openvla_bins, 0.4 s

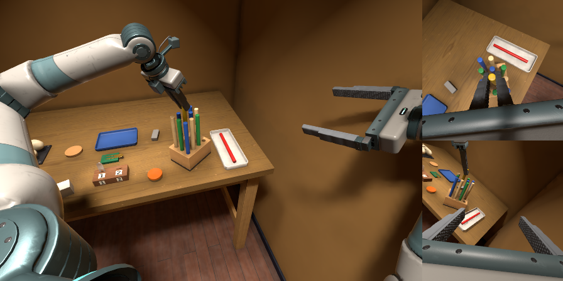R 281 -76 500, -54 -26 80, 67 -71 22, 128. L -95 -122 701, 30 43 85, 80 37 -47, 14. Camera 1401, 0 -78 -63

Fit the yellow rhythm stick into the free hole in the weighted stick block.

128 128 128 128 128 128 255 128 146 142 128 128 128 1
